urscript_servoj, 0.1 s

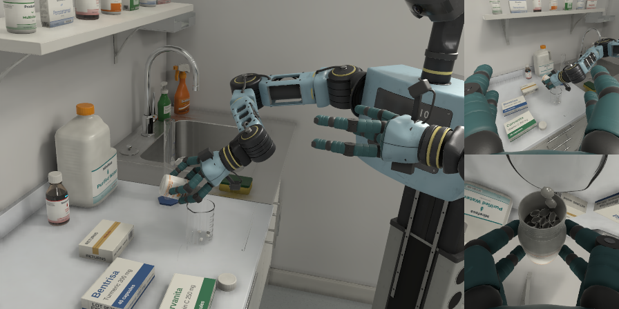R joints 69 58 -86 123 20 -96 -7, 525 -296 149, 65 -48 -59, 42 87 -25, 41, tips 19 -28 131, 19 29 131, -19 29 131, -19 -28 131. L joints 31 40 0 125 -73 64 -117, 436 106 427, 28 -96 -7, -96 -28 -6, 112, tips 19 66 131, 19 -66 131, -19 -66 131, -19 66 131. Torso joints 785. Camera 985 607 666, -51 -76 -39, -84 53 7
servoj([1.2082, 1.0150, -1.4973, 2.1526, 0.3576, -1.6819, -0.1163]) # right
rq_move(162) # right
set_thumb([0.019, -0.028, 0.131]) # right
set_index([0.019, 0.029, 0.131]) # right
set_middle([-0.019, 0.029, 0.131]) # right
set_ring([-0.019, -0.028, 0.131]) # right
servoj([0.5353, 0.7059, 0.0047, 2.1798, -1.2739, 1.1226, -2.0416]) # left
rq_move(0) # left
set_thumb([0.019, 0.066, 0.131]) # left
set_index([0.019, -0.066, 0.131]) # left
set_middle([-0.019, -0.066, 0.131]) # left
set_ring([-0.019, 0.066, 0.131]) # left
set_torso([0.785])

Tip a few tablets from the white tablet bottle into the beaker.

servoj([1.2088, 1.0150, -1.4973, 2.1538, 0.3572, -1.6835, -0.1168]) # right
rq_move(195) # right
set_thumb([0.019, -0.017, 0.128]) # right
set_index([0.019, 0.012, 0.126]) # right
set_middle([-0.019, 0.011, 0.127]) # right
set_ring([-0.019, -0.012, 0.127]) # right
